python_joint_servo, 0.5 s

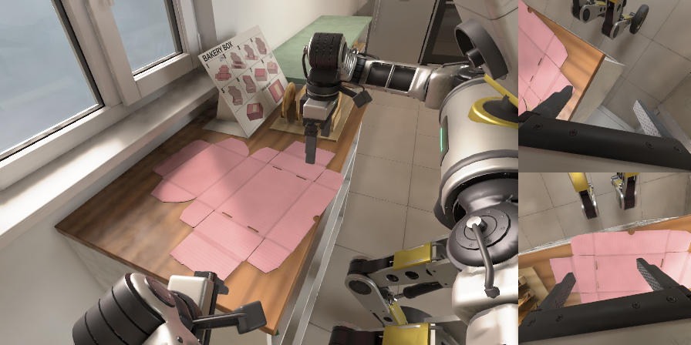R joints 84 24 -62 117 97 -115 93, 335 -68 151, 0 0 -100, 0 100 0, 110. L joints 37 89 -30 108 111 -89 37, 352 373 96, 2 -35 -94, -29 89 -34, 110. Torso joints 282. Base. Camera 199 489 525, 37 -69 -63, -90 -43 -5
right.servo_j([1.464, 0.424, -1.082, 2.043, 1.690, -2.010, 1.621])
right.gripper.move(0.110)
left.servo_j([0.648, 1.557, -0.519, 1.891, 1.935, -1.560, 0.643])
left.gripper.move(0.110)
torso.move(0.282)
base.move(0.000, 0.000, 0.000)

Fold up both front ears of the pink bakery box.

right.servo_j([1.462, 0.423, -1.079, 2.042, 1.690, -2.014, 1.621])
left.servo_j([1.239, 1.336, -1.120, 1.959, 1.861, -1.551, 0.730])
base.move(0.000, 0.000, 0.001)
